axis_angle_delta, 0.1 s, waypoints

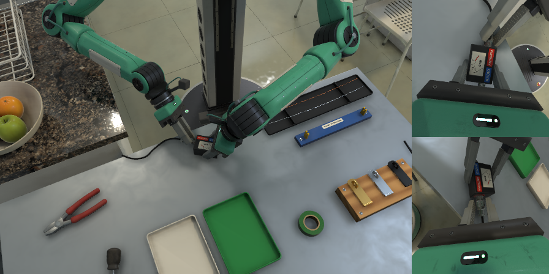R 483 -278 908, 67 34 -66, 74 -40 54, 24. L 526 -226 900, -24 -44 -86, -88 48 0, 49. Camera 1005 -329 1740, -52 10 -85, 26 96 -4

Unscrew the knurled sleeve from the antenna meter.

right position: -0.1 -0.1 0.0; rotation: 0.49 0.82 -0.29 1.4
left position: 0.1 0.1 0.0; rotation: -0.01 -0.35 0.94 0.7; gripper: 4.0
